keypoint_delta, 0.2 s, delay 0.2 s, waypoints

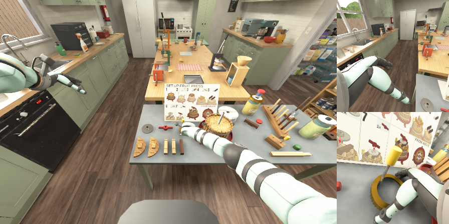R 132 687 522, -24 95 22, 69 0 73, 81, tips 13 -20 98, 17 98 99, 4 97 101. L -354 239 399, 49 77 41, 64 -1 -76, 81, tips 13 10 103, 18 -89 104, 3 -89 105. Base. Head 0 42. Camera 698, 0 69 72, 100 0 0

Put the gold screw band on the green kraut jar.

R499501501t500500500i500500500m500493504 L500500500499501500499500500 B500501500 E499500
